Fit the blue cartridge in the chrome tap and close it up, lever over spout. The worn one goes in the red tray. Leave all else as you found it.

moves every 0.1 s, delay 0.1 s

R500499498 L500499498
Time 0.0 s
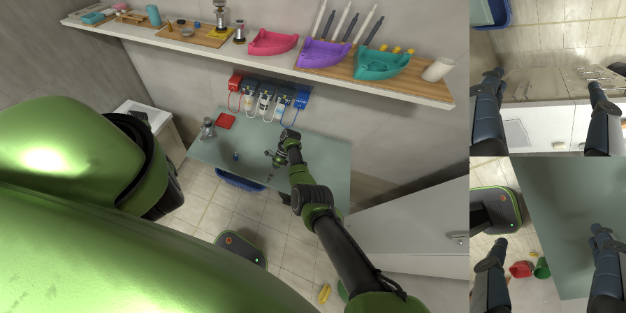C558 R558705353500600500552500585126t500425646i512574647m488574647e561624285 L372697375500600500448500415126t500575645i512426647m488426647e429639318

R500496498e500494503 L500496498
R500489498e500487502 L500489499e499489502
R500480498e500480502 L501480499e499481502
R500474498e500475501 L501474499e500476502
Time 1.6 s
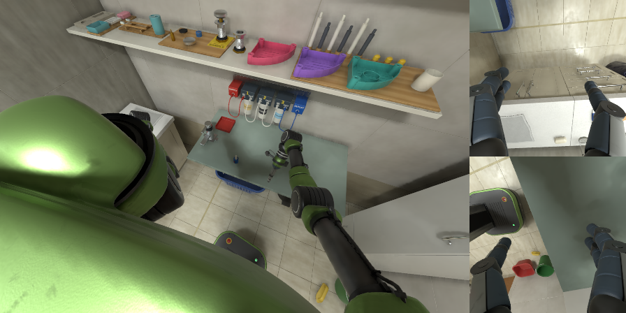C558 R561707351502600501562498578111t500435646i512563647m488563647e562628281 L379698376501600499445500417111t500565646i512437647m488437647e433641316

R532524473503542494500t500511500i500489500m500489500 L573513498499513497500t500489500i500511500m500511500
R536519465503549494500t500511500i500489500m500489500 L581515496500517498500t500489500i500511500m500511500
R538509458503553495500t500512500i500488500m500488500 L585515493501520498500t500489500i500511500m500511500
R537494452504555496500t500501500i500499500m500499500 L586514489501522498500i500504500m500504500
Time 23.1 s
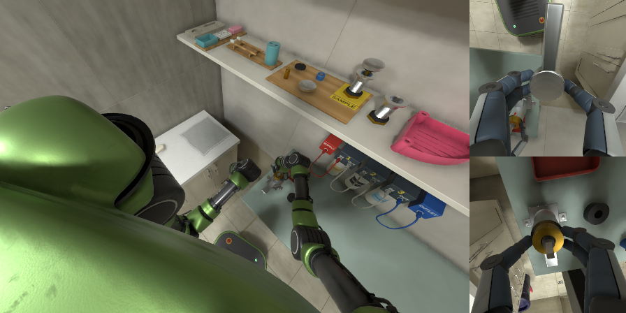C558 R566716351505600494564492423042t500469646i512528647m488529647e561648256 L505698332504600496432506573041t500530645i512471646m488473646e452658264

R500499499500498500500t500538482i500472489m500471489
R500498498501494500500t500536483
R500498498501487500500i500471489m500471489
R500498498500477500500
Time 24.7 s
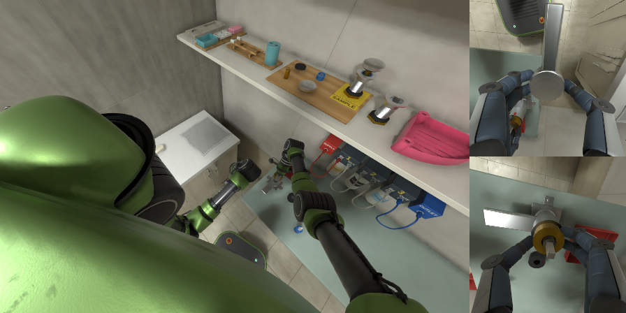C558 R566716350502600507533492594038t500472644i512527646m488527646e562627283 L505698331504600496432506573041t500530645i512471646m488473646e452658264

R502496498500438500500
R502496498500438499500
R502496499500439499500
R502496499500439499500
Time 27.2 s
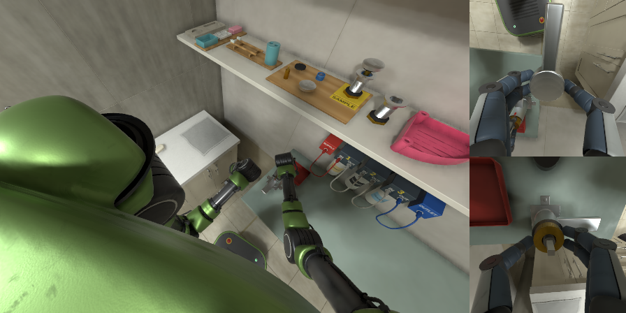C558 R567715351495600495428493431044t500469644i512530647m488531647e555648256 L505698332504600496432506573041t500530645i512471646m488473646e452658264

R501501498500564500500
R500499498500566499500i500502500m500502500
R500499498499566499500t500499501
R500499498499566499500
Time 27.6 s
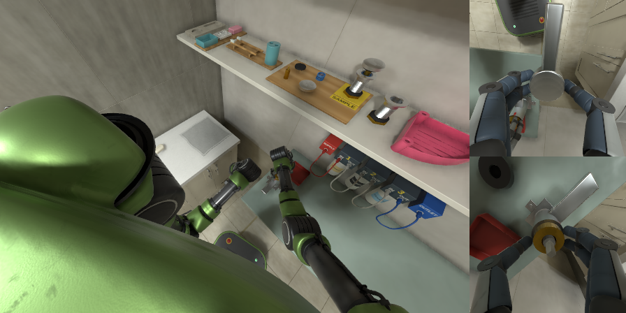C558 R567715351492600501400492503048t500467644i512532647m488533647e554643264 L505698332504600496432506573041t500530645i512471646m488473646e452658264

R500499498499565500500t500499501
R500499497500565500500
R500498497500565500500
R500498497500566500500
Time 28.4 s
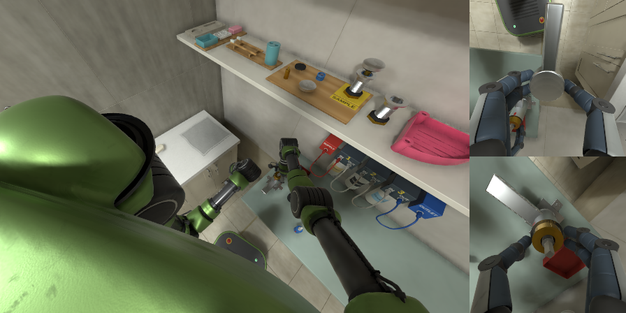C558 R567716351501600507511492599050t500466646i512533647m488533647e560626284 L505698332504600496432506573041t500530645i512471646m488473646e452658264

R500499498500565500500
R499498498500566501500
R499499499501566501500
R499499499501566501500
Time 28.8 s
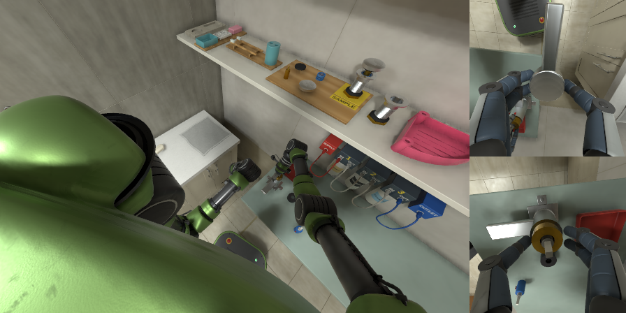C558 R567716351507600504580492560050t500466646i512533647m488533647e564631278 L505698331504600496432506573041t500530645i512471646m488473646e452658264

R500499499500565500500
R500499499500565501500
R500500499500565500500
R500500499501565500500
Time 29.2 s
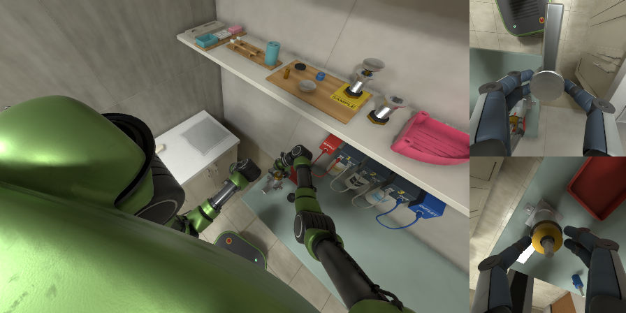C558 R567716351508600498598492482050t500466646i512533647m488533647e564641267 L505698332504600496432506573041t500530645i512471646m488473646e452658264

R499499499501561500500
R499499499501542501500
R499499499501521501500
R500499499501507500500
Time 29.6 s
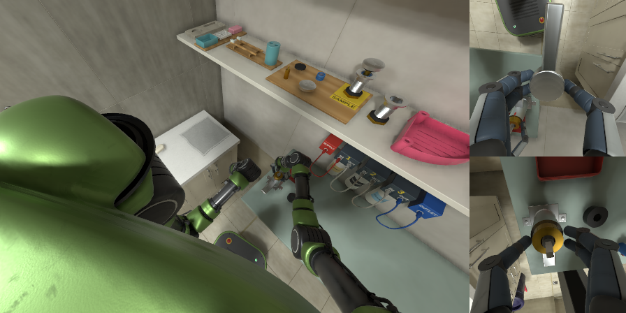C558 R567716351504600494567493426050t500466646i512533647m488533647e562647257 L505698332504600496432506573041t500530645i512471646m488473646e452658264

hold
hold
hold
R500499499500499500500t500504500i500496500m500495500
R500499499500498500500t500505500i500495500
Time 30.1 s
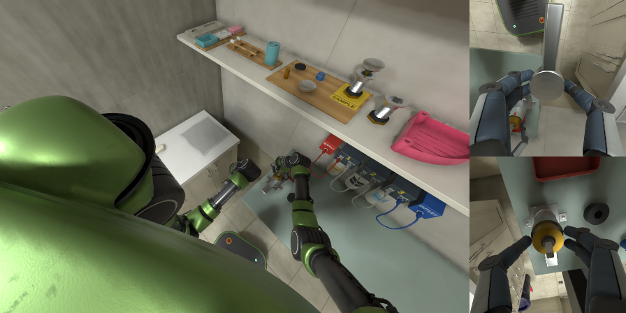C558 R567716351505600495564493424050t500466646i512533647m488533647e561648256 L505698332504600496432506573041t500530645i512471646m488473646e452658264

R500499499500497500500t500505500i500495500m500494500
R500500499500497500500t500502500i500495500m500494500
R500500499500497500500t500499500i500495500m500499500
R500499498500494500500t500505499i500497499m500496499
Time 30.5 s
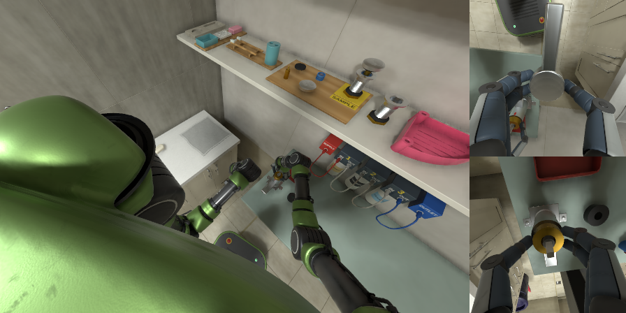C558 R567716351505600495566493426042t500469646i512529647m488529647e561648256 L505698332504600496432506573041t500530645i512471646m488473646e452658264

R499499498500476500500t500514496i500492497m500490497
R499499498500455500500t500522493i500486496m500484495
R499499498500440500500t500523492i500485495m500484495
R500498498500435500500i500484496
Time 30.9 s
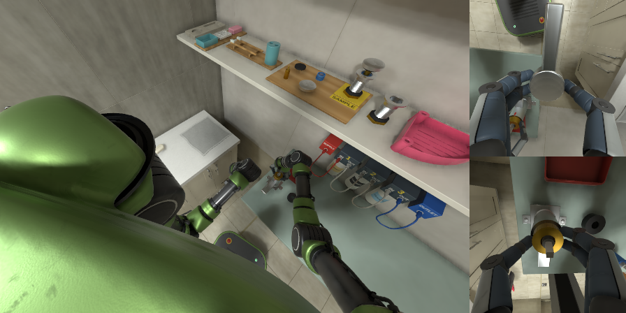C558 R566716351507600497589492454039t500471645i512527646m488527646e563644262 L505698332504600496432506573041t500530645i512471646m488473646e452658264

R500498497500435500500
R500498497500435500500
R501497497499434500500
R501497498499434500500
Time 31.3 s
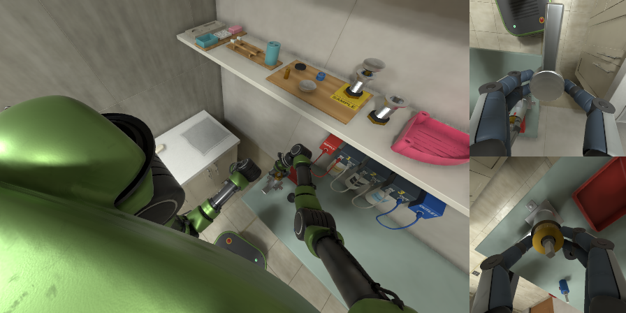C558 R566716351507600504594492533038t500471645i512527646m488527646e565636273 L505698332504600496432506573041t500530645i512471646m488473646e452658264

R501497498499435500500
R502497498499435500500
R502497498499434500500
R502497498500434500500
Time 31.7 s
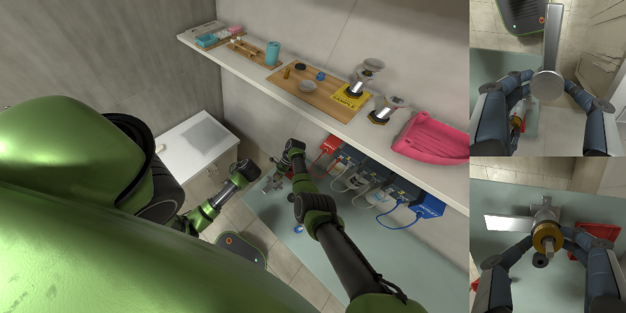C558 R566716351503600507540492591038t500471645i512527646m488527646e562627283 L505698332504600496432506573041t500530645i512471646m488473646e452658264

R502497498500434499500
R502497498500435499500
R502497499500435499500
R502497499500435499500
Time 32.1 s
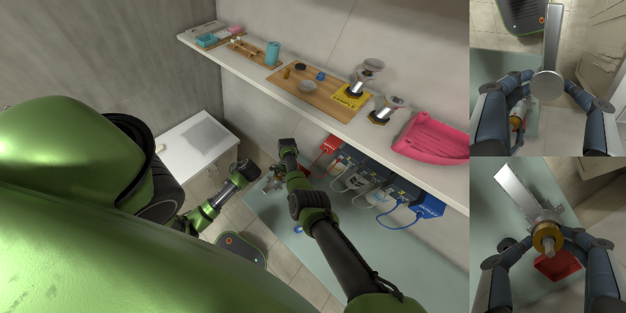C558 R567716350497600507470492595038t500471645i512527646m488527646e558629282 L505698331504600496432506573041t500530645i512471646m488473646e452658264

R502497500500435499500
R502497500500435499500
R502496500500434499500
R501496500501434500500
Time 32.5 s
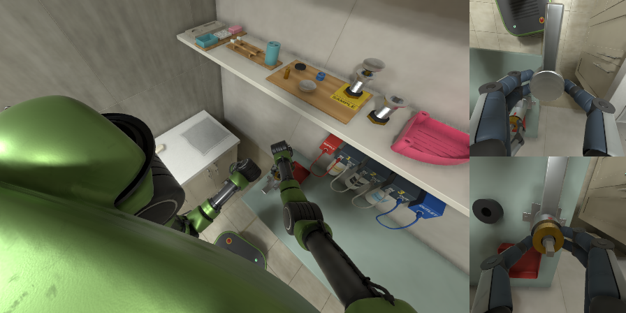C558 R567715351492600502406492534038t500471644i512527647m488527646e554639270 L505698332504600496432506573041t500530645i512471646m488473646e452658264

R501496500501434500500
R501496500501435500500
R500496500501436499500
R500496500501440499500
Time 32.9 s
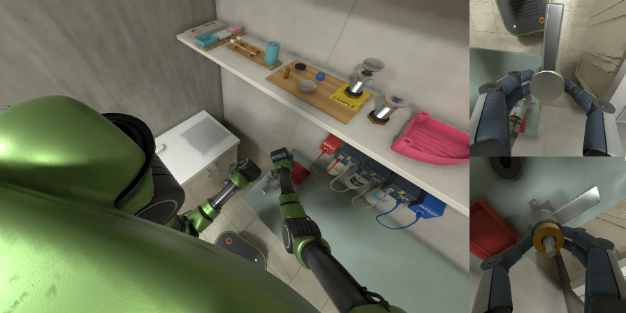C558 R567715351492600496408491463038t500472644i512527647m488527646e554645260 L505698332504600496432506573041t500530645i512471646m488473646e452658264

R500496500501458499500
R500496499501478500500
hold
R501496499
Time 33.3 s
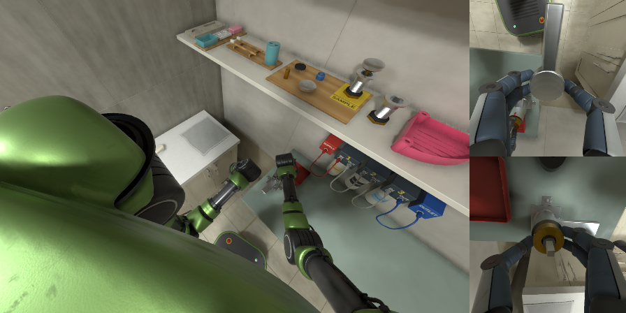C558 R567715351496600493443492418038t500472644i512527647m488528646e556649254 L505698332504600496432506573041t500530645i512471646m488473646e452658264

hold
hold
R500497499501501500500t500510498i500491498m500491498
R501498499501502500500t500499500i500499500m500499500
R501498499500503500500t500498500i500501500m500501500
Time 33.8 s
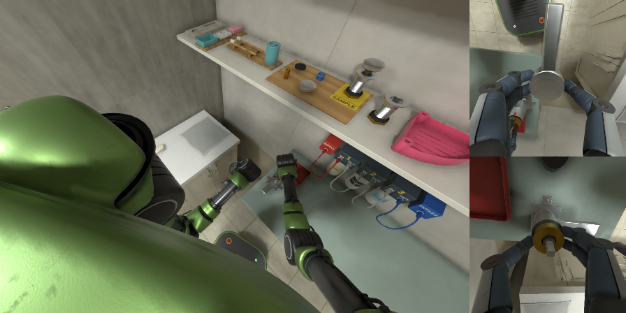C558 R567715351496600494443493418039t500471645i512528647m488528647e556649254 L505698332504600496432506573041t500530645i512471646m488473646e452658264

R501499499500507500500t500497500i500502500m500502500
R500500498500525500500t500496500i500503500m500503500
R500500497500545500500t500498500
R500500497499560500500i500502499m500502499
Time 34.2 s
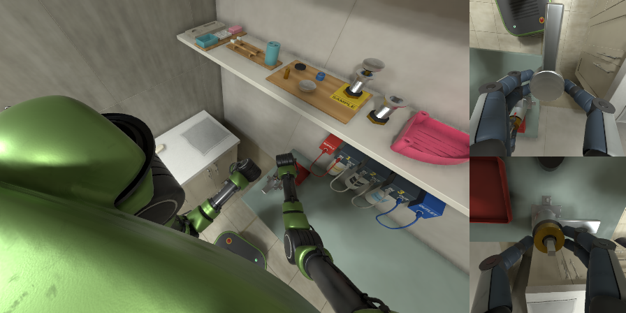C558 R567715352495600495434493425045t500469645i512531647m488532647e556648255 L505698332504600496432506573041t500530645i512471646m488473646e452658264

R500500498499565500500t500499500i500502499
R500499498500566499500
R500499498500566499500t500498501
R500499498500565499500
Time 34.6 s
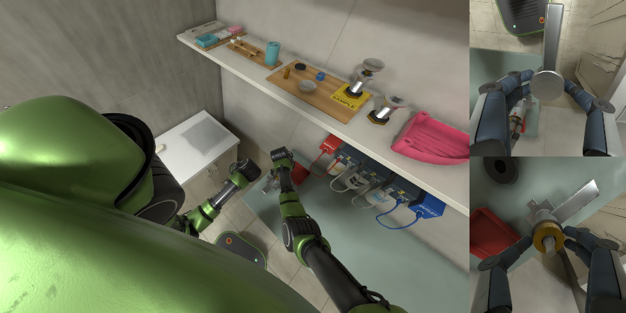C558 R567715351492600500401492493049t500467645i512533646m488533646e554643264 L505698332504600496432506573041t500530645i512471646m488473646e452658264

R501499498499565500500
R500499497499565500500
R500498498499566500500
R500498498500566500500
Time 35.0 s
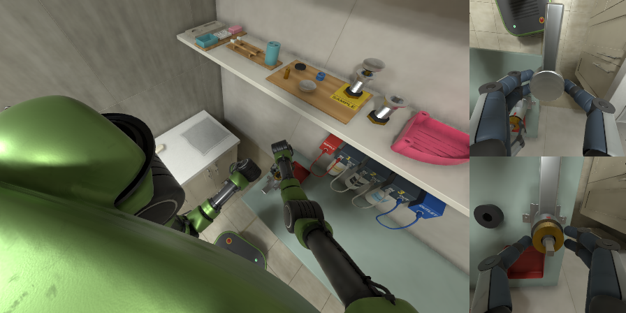C558 R567715351495600506434492575051t500465646i512533646m488533646e556631279 L505698332504600496432506573041t500530645i512471646m488473646e452658264

R500498498500565500500
R500499497500565500500
R500499497499565500500
R500499498500566500500
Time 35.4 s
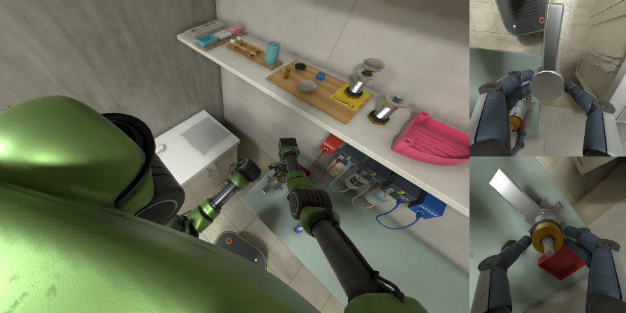C558 R567715351500600508500492600051t500465646i512533646m488533646e560627283 L505698331504600496432506573041t500530645i512471646m488473646e452658264

R499498499500566501500 Lt500475492i500523492m500519494
R499499499500566501500
R499499499500565501500
R499499498500565501500
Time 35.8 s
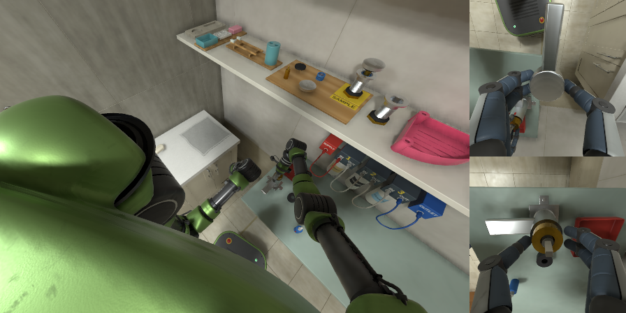C558 R567715351506600505573492567051t500465646i512533646m488533646e564632278 L505698331504600496432506573041t500530645i512471646m488473646e452658264

R500499498500565500500
R500499499500566500500
R500500499501566500500
R500500499501565500500
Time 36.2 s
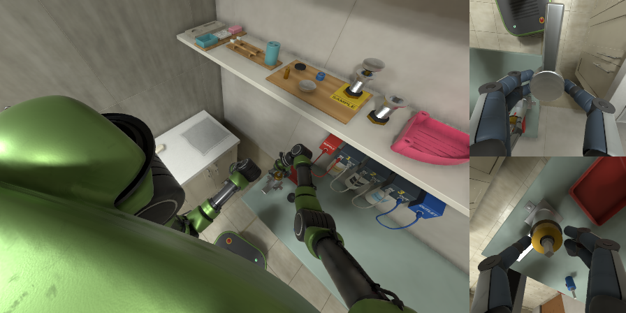C558 R567715351508600499599492492051t500465646i512533646m488533646e564641267 L505698332504600496432506573041t500530645i512471646m488473646e452658264

R500499499501560500500
R499499500501542501500
R499499499501522501500
hold
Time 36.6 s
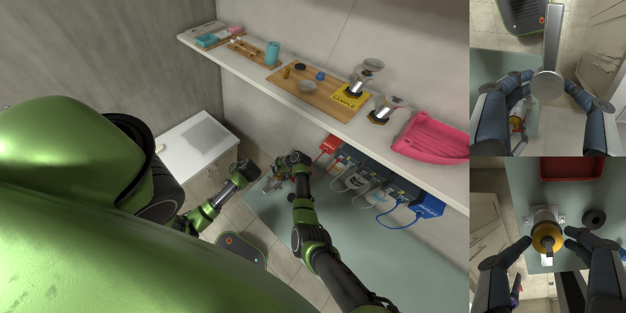C558 R567715351505600494569492428051t500465646i512533646m488533646e562647257 L505698332504600496432506573041t500530645i512471646m488473646e452658264

hold
hold
hold
R500499499500498499500t500505500i500495500m500496500
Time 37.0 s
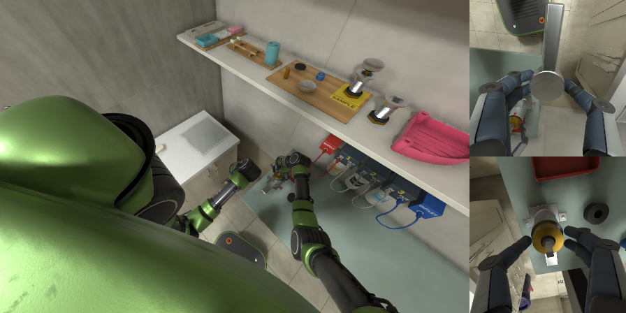C558 R567715351504600494564493424051t500465646i512533646m488533646e561648256 L505698332504600496432506573041t500530645i512471646m488473646e452658264

hold
R499499499500497500500t500505500m500496500
R499500498500497500500t500502500i500495500m500496500
R500500498500497500500t500500499m500496500
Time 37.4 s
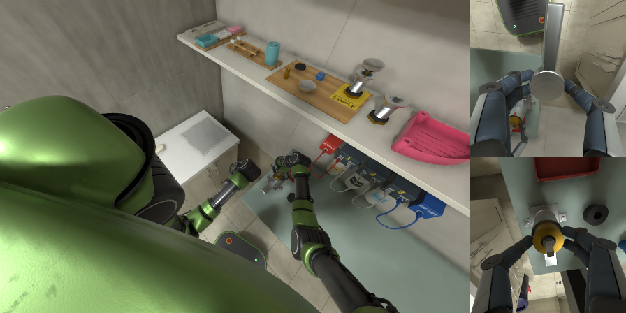C558 R566715351505600495566493425043t500469646i512529646m488530646e561648256 L505698332504600496432506573041t500530645i512471646m488473646e452658264

R500500498500494500500t500504499i500498500m500498500
R500499498500476500500t500513496i500493498m500493498
R499499498500455500500t500521494i500487497m500488497
R500499498500440500500t500524492i500485495m500485496
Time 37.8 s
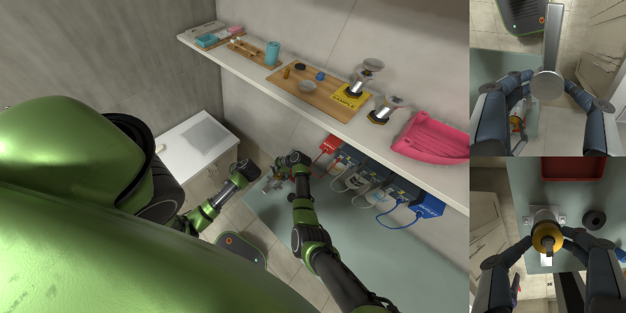C558 R567715351506600495578492439040t500470645i512527646m488528646e562647257 L505698332504600496432506573041t500530645i512471646m488473646e452658264

R500498498500435501500i500485496
R500498497500434501500t500522493
R501498497500434501500
R501498497499434500500
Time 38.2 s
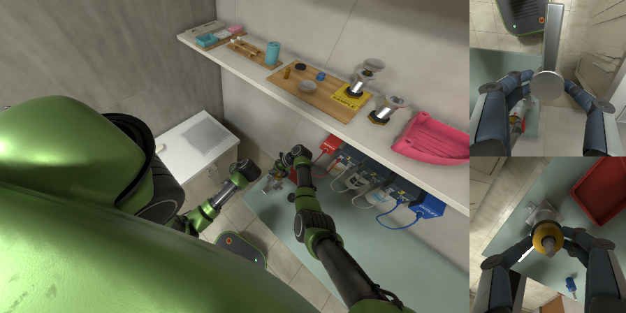C558 R566715351508600502599492513039t500471645i512527646m488528646e564640267 L505698332504600496432506573041t500530645i512471646m488473646e452658264

R501497497499434500500
R502497498499434500500
R502497498499434500500
R502497498499434500500
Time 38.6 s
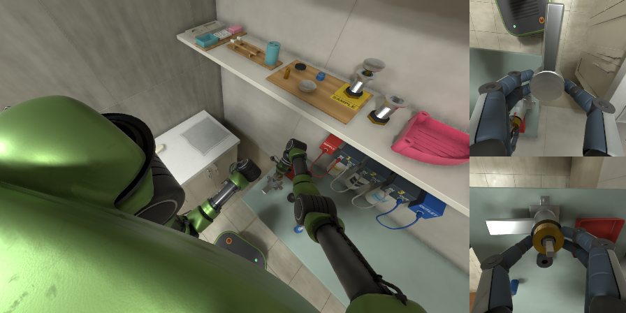C558 R567715351503600507549492587039t500471645i512527646m488528646e563629281 L505698332504600496432506573041t500530645i512471646m488473646e452658264

R502497498500434500500
R502497498500434499500
R503497499500435499500
R502497499500435499500
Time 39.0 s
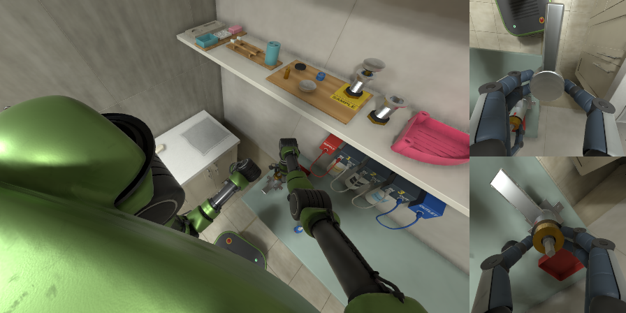C558 R567715350498600508479492598039t500472645i512527646m488528646e560628282 L505698332504600496432506573041t500530645i512471646m488473646e452658264

R502497500500435499500
R502497500500435499500
R502497500500434499500
R501497500500434499500t500521494i500483495m500485496
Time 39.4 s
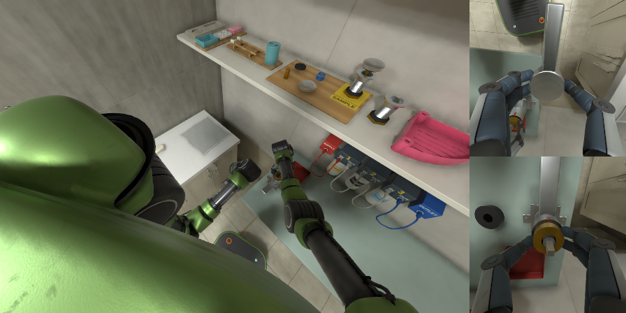C558 R567715351493600504415492552039t500472645i512528646m488528646e555635275 L505698332504600496432506573041t500530645i512471646m488473646e452658264

R501496500501434499500
R501496500501435500500
R500497500501435500500
R500497500501436500500
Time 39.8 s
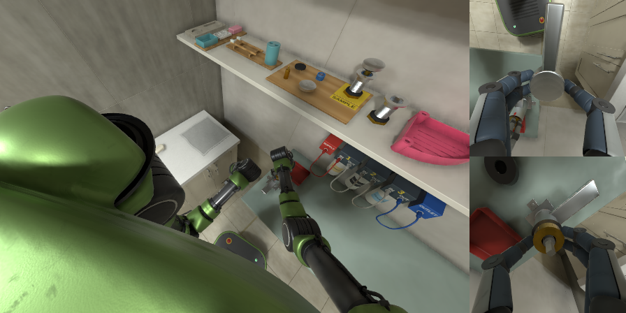C558 R567715351492600497404492473039t500472645i512528646m488528646e554644263 L505698332504600496432506573041t500530645i512471646m488473646e452658264

R500496500501440499500
R500496500501458499500
R500496499501478500500
hold
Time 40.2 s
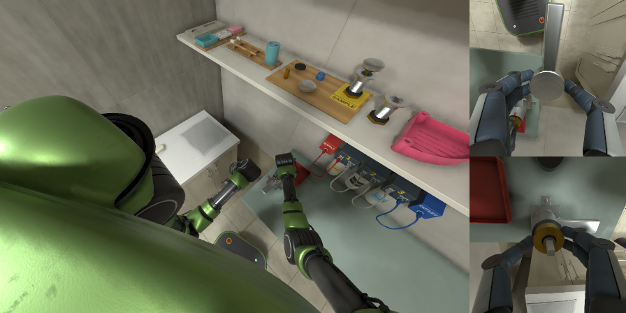C558 R567715351496600494442492419039t500472645i512528646m488528646e556649254 L505698332504600496432506573041t500530645i512471646m488473646e452658264

hold
hold
R500498499500501500500t500515496i500487497m500488497
R500498499500502500500t500505499i500496499m500496499
R500498498500503500500t500499500i500501500m500501500
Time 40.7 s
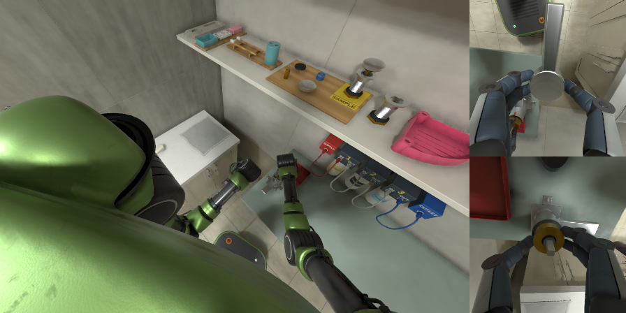C558 R567715351496600494443492419039t500472645i512528647m488528646e556649254 L505698332504600496432506573041t500530645i512471646m488473646e452658264

R500499498500506500500t500498500i500502500m500502500
R501499498500525500500t500497500i500503500m500503500
R501500498500545500500t500497500i500503500m500503500
R500500498500560500500t500497500i500503500
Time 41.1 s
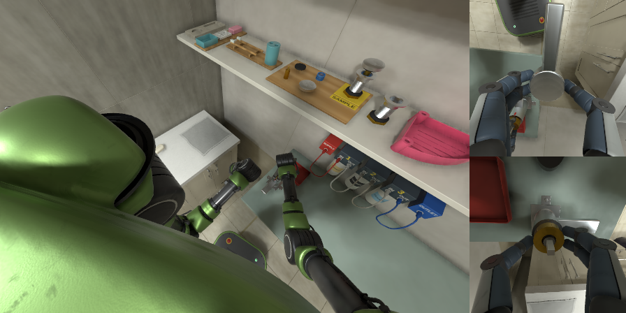C558 R567715351494600495428492431045t500469645i512531647m488531646e555648257 L505698332504600496432506573041t500530645i512471646m488473646e452658264

R500500498500564499500m500501500
R500499498500566499500
R500499498499566499500t500499500
R500499498499566500500t500499500m500501500
